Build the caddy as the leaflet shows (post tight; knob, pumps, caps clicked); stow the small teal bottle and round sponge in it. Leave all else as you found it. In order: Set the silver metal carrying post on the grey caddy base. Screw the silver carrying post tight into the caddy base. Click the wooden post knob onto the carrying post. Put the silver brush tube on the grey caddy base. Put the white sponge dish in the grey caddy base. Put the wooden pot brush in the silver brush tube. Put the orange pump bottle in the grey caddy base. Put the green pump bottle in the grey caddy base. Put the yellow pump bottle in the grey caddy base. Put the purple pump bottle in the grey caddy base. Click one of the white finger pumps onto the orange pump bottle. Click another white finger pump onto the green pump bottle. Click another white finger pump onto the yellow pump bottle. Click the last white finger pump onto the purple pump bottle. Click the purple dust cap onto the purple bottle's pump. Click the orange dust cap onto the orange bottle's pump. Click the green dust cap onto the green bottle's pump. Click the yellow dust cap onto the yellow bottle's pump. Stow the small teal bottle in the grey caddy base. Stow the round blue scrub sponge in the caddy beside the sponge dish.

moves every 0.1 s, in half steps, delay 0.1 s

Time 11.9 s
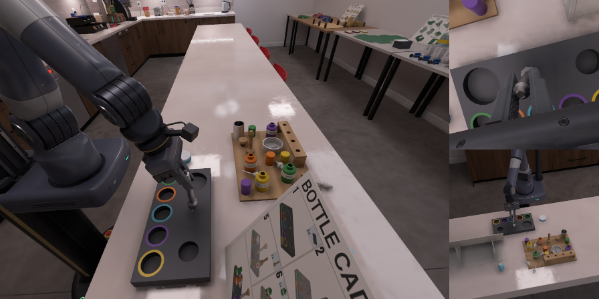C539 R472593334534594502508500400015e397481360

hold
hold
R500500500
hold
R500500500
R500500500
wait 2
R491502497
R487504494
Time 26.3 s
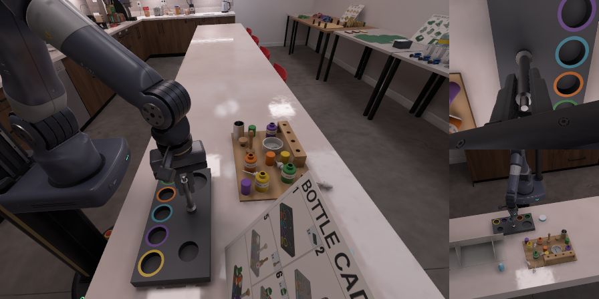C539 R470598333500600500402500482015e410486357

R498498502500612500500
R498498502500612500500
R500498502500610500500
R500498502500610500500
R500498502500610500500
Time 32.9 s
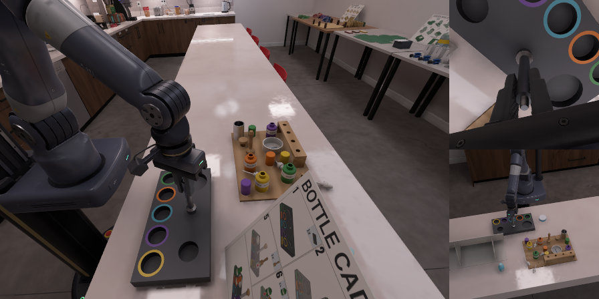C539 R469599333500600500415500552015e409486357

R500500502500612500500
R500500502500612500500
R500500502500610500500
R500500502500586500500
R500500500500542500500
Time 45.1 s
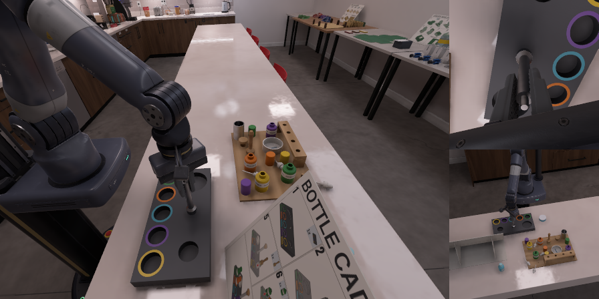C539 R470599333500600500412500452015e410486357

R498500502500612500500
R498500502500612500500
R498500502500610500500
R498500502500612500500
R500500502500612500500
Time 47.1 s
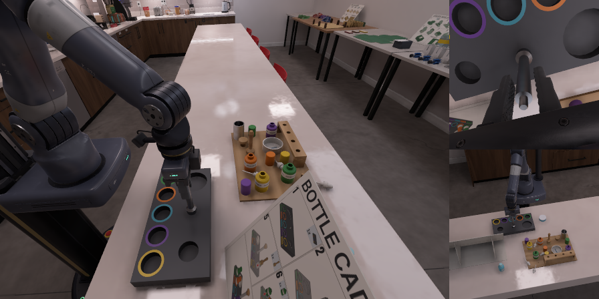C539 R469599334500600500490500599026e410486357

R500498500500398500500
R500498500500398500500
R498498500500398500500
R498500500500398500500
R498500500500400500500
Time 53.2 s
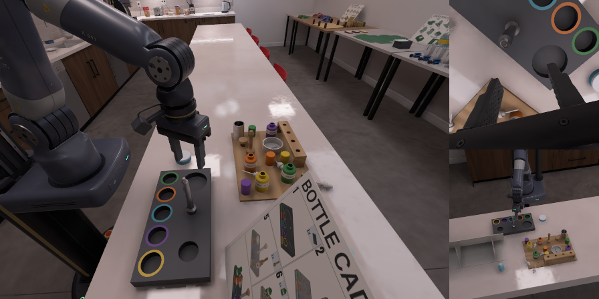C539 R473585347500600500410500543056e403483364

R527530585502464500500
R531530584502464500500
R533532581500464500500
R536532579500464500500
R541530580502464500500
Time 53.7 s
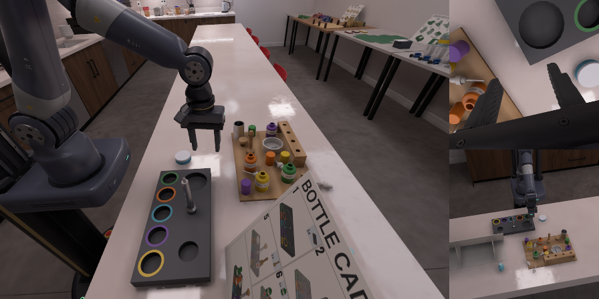C539 R481594370500600499401500510056e413486371

R542530578502466500500
R544530575502466500500
R548532573502464500500
R551532570502464498500
R553530570500464498500
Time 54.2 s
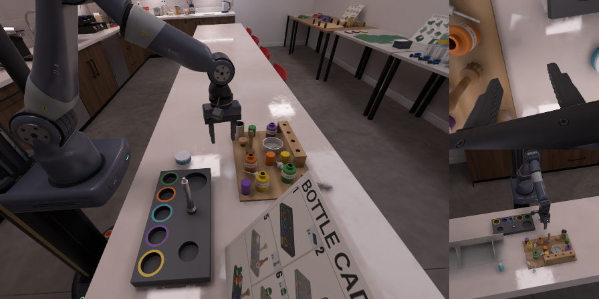C539 R493602391499600500403499477056e426495380

R555530569500464500500
R557532567502466500500
R548536554502470500500
R533542537502478498500
R518534519502488498500
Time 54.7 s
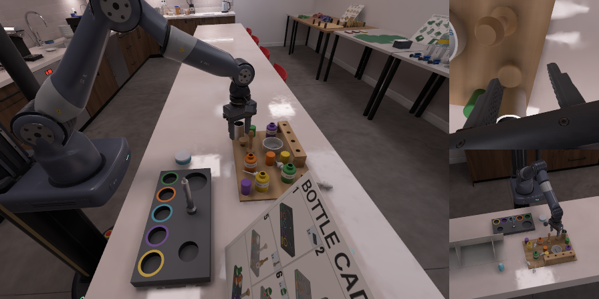C539 R508612409499600500415499447056e440508390

R505516507
hold
hold
hold
hold
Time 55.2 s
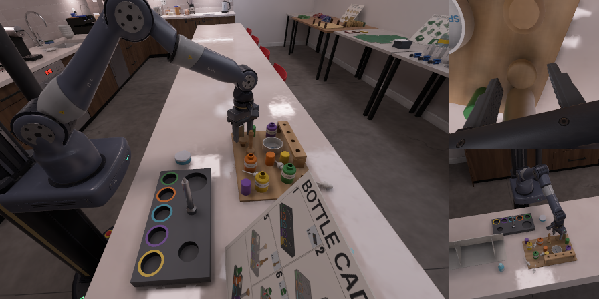C539 R511616412500600500418500443056e442512392

hold
R495496497
hold
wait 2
R502510500
R504520501
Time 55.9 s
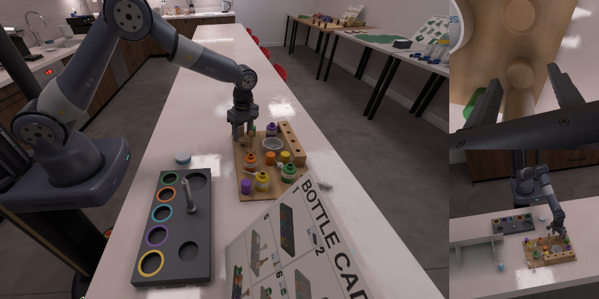C539 R510616412500600500418500443056e442512392

R502526502
R500522500
R498516498
R498508498
hold
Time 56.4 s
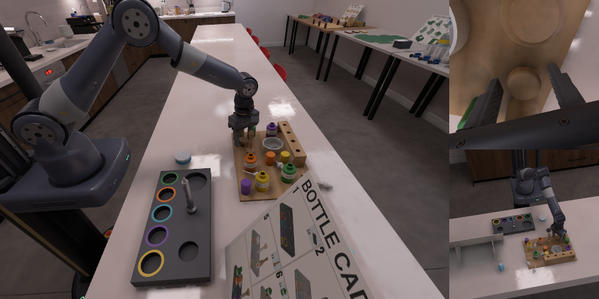C539 R511622412500600500418500443056e445516392

hold
R498496498500500500460
R500496498500500500460
R500498498500500500460
R498500498500500500460
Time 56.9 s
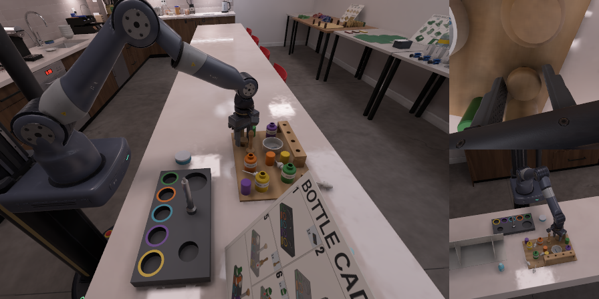C539 R511622412500600500418500443040e445516393

R498498498500500500463
hold
R498494498
R498472498
R494448491
R481434465
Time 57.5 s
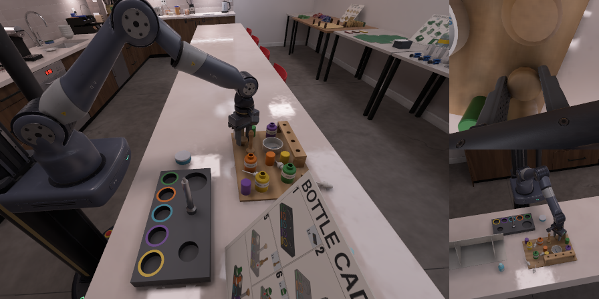C539 R511620412500600500418500443036e444515392

R467436439
R457444420
R452454413
R452458411
R452460411
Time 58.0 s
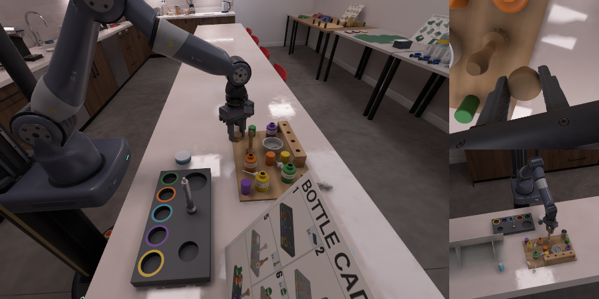C539 R503605396500600500418500443036e433501383

R454460413
R454460413
R452460411
R452460411
R452460413
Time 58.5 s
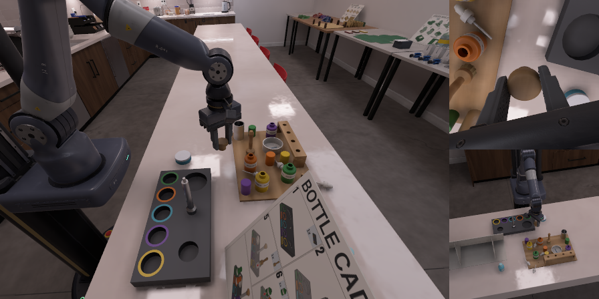C539 R490595372500600500418500443036e420490371

R454458411
R454460413
R452460411
R452460413
R454464415
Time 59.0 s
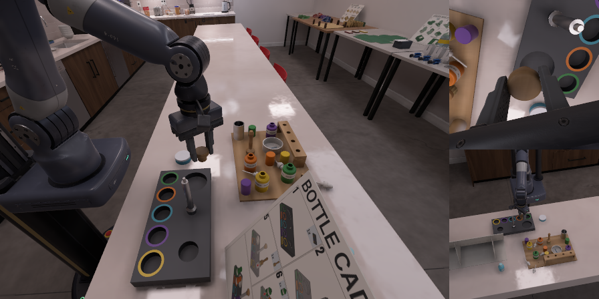C539 R478584349500600500418500443036e406484364

R465486431
R475508454
R488512476
R495506493
hold
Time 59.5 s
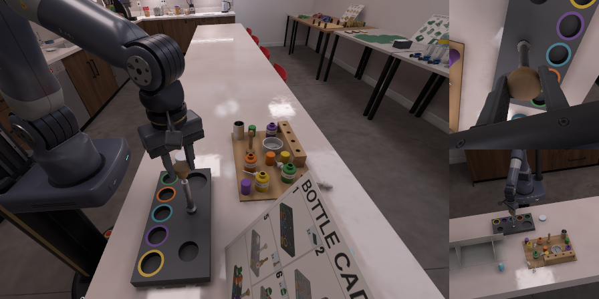C539 R469581333500600500418500443036e401482360

hold
R500498500
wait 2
R500498502
hold
R500500500
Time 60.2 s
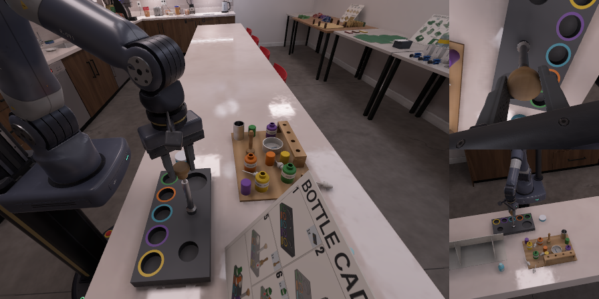C539 R469581333500600500418500443036e401482360

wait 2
R500502500
R498508502
R498512502
R500514500
R500516500
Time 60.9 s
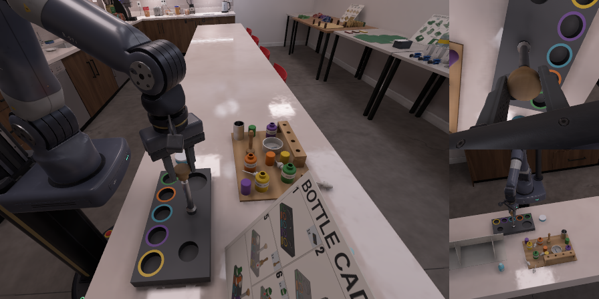C539 R470583333500600500418500443036e402482360

R498516500
R498516500
R498516500
R498516500
R498520500
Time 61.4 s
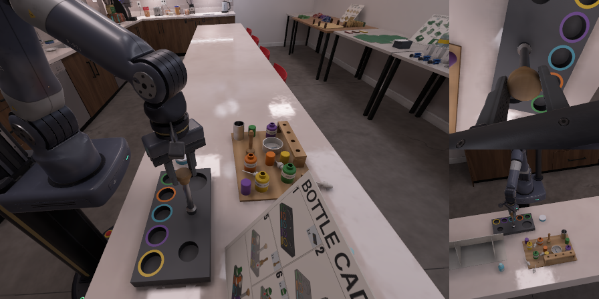C539 R470586333500600500418500443036e404483359

R498520500
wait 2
R498512500
R498504500
R498498500
R498494500
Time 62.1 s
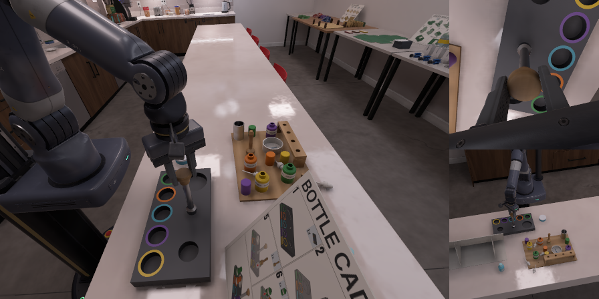C539 R470587333500600500418500443036e404483359

R498492500
hold
hold
R498492500500500500512
hold
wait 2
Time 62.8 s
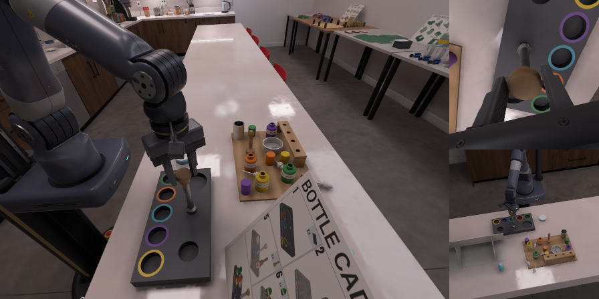C539 R470586333501600500418500443046e403483359

R500488500
R500462500
R507454519500498500514
R522466555500494500500
R533488583500492500500
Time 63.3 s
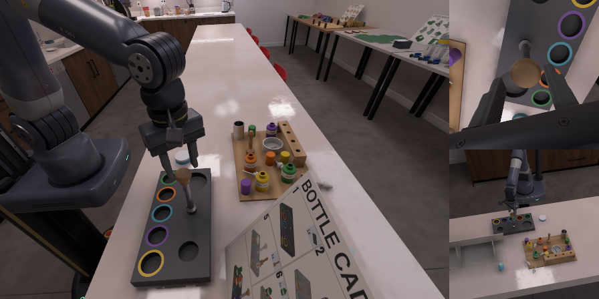C539 R470579335500600500418500442048e400482361

R539502595500490500500
R540512597500488502500
R540514598502488500500
R540514598502490500500
R538512599502490500500
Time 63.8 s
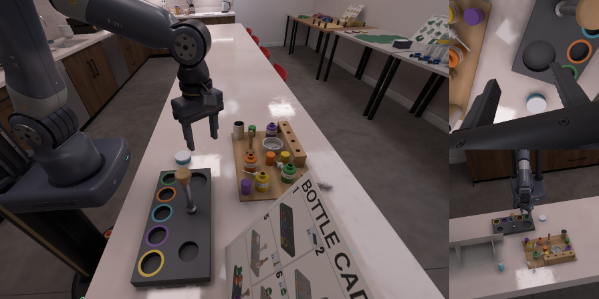C539 R481580360500600500424500435062e406483368

R540514598500490500500
R540514598500488498500
R540514598502488498500
R540512597502490500500
R540512598502490500500
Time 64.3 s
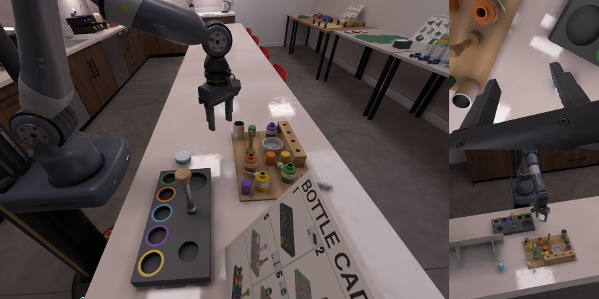C539 R492583387500600499431499427062e417488377

R540512600502488500500
R540516597502488500500
R537524593500490500500
R533542581500492498500
R526562566502492498500
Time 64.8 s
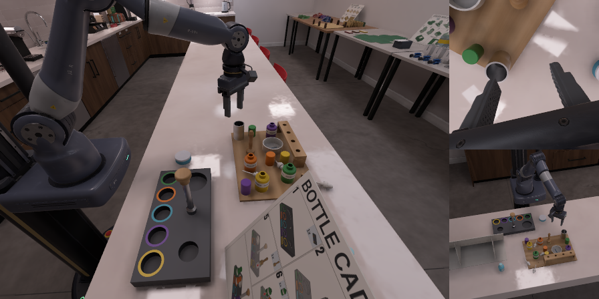C539 R503588414499600499439499421062e429499390

R518572544
R508572523502498500500
R501552508
R498524500
hold
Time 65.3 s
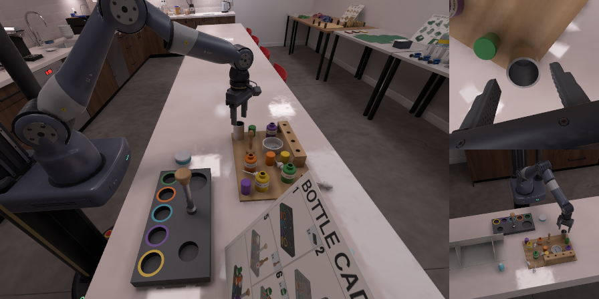C539 R508605425499600500442499418062e438509397

hold
hold
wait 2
R495498497
hold
hold
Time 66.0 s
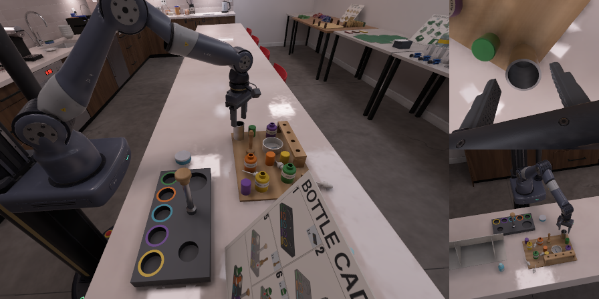C539 R507606425500600500442500418062e438509397

hold
R500514498
R502530498
R500538498
R498534498
R498522498
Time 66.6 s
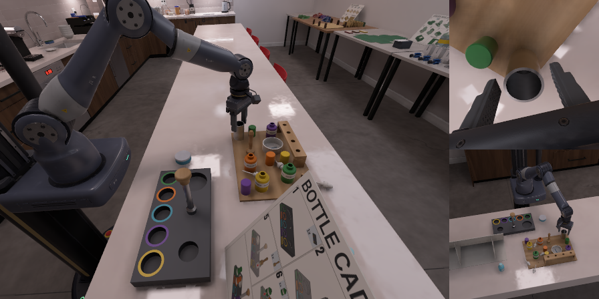C539 R508613425499600500442500418062e440512398

R498508498
hold
R498498498500500498460
R500498498500500500460
R500498498500500500460
